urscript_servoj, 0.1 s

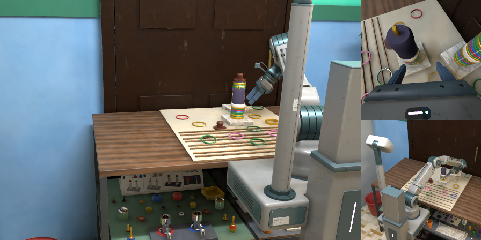R joints 8 54 -23 66 58 78 62, 711 -87 114, 18 59 -79, 96 -28 0, 80. Torso joints 444. Base. Camera -997 682 599, 92 -23 -31, -23 -97 3
servoj([0.1334, 0.9388, -0.4081, 1.1519, 1.0182, 1.3661, 1.0879])
rq_move(70)
set_torso([0.444])
set_base([0.000, 0.000, 0.0000])

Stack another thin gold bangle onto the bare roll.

servoj([0.1435, 1.0364, -0.4508, 1.0026, 0.9902, 1.3333, 1.2098])
set_base([0.000, 0.000, 0.0004])
